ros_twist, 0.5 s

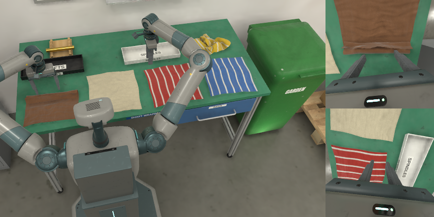R 581 -328 989, 1 1 -100, 100 1 1, 43. L 526 250 918, 1 0 -100, -11 99 0, 104. Base. Camera -653 -50 2195, 58 -18 -80, -23 -97 5

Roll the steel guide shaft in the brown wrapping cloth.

right_twist: {linear: {x: 0.007, y: -0.028, z: 0.001}, angular: {x: 0.00, y: 0.00, z: 0.00}}
right_gripper: {position: 0.043}
left_twist: {linear: {x: 0.004, y: -0.008, z: -0.004}, angular: {x: 0.00, y: 0.01, z: -0.09}}
left_gripper: {position: 0.104}
cmd_vel: {linear: {x: 0.000, y: 0.000}, angular: {z: 0.000}}
